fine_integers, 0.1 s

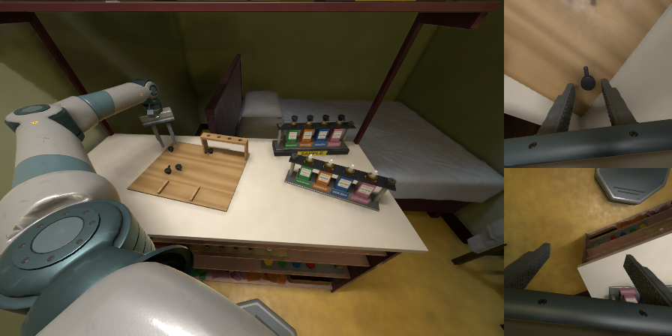R 438 -282 258, 0 0 -100, 0 100 0, 128. L 460 782 59, 0 0 -100, -89 46 0, 46. Base. Head 34 44. Camera 122 47 556, 59 40 -70, 56 -83 0
43834,-28199,25837,-7,-31397,7,12800,46010,78188,5888,-16302,26854,48,4564,0,0,0,5938,7691

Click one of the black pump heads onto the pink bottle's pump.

43836,-28183,25838,-7,-31396,0,12800,45993,78200,3597,-16423,26799,48,4564,-5,-5,-3,5931,7690
